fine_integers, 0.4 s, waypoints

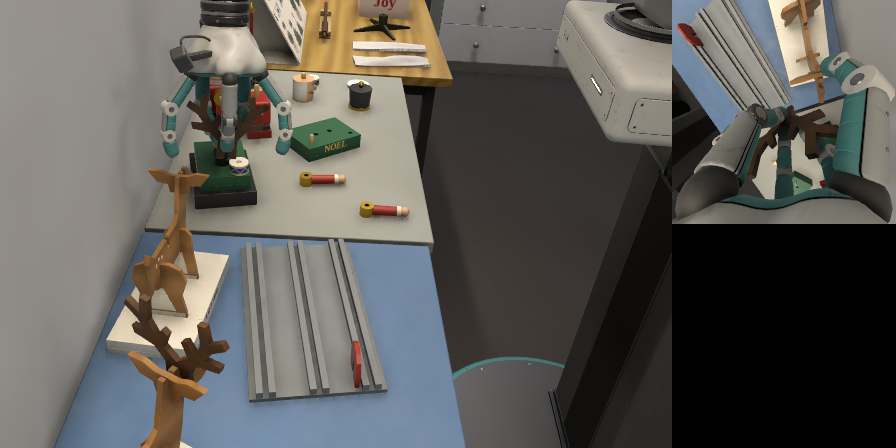R 633 165 212, -3 22 -98, 30 -93 -21, 5, tips 0 -6 145, 70 -23 147, 7 10 144, -7 10 144, -70 -23 147. Base. Camera 454 952 637, 3 -82 -57, -100 -8 6
63345,16458,21213,-28882,-4479,-123,454,0,-603,14540,6963,-2288,14699,664,1047,14389,-671,1041,14381,-6995,-2254,14696,0,0,0

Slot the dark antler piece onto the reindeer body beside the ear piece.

68865,17443,22060,-28754,239,398,0,0,790,13617,6957,-2279,14707,-28,-96,13579,-16,1,13647,-7012,-2295,14725,-1,0,0
